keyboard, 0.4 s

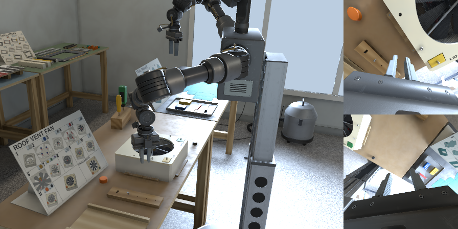R 23 422 1977, 0 100 0, -48 0 88, 48. L -90 757 1339, 0 100 0, 93 0 37, 20. Base. Camera 878, 1 38 93, 100 -3 0

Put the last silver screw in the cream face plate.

L> a44 f34 s82
